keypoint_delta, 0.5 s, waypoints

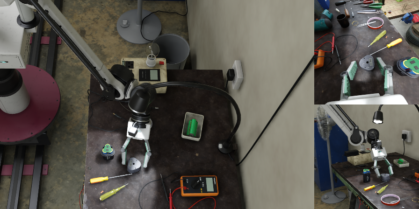R 7 1312 504, -9 71 -70, -99 0 12, 62. Base. Camera 1345, 6 87 49, 100 -7 0

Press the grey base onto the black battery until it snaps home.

R500506501474500503527500497
